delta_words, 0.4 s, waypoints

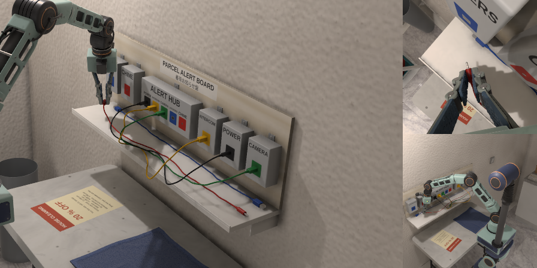R -286 761 1949, 1 97 22, 100 -3 8, 10. Base. Camera 835, 3 41 91, 100 -7 0

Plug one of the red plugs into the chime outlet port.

R right 8 up 18 near 19 cw 26 tipleft 1 close 10
